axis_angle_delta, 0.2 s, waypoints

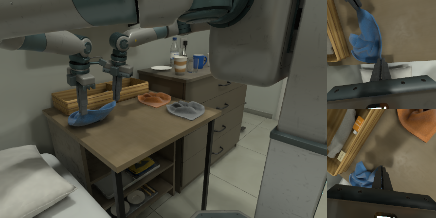R 639 86 853, 18 5 -98, -85 -49 -18, 3. L 589 277 853, 19 0 -98, -98 0 -19, 4. Base. Camera -176 597 1160, 65 -67 -37, -72 -70 -1

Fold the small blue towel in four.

right position: -2.0 -1.7 4.1; rotation: 0.10 -0.25 -0.96 9.9; gripper: 0.4
left position: -0.5 -0.8 4.2; rotation: -0.03 -1.00 0.00 2.8; gripper: 0.5
base: 0.0 0.0 0.0
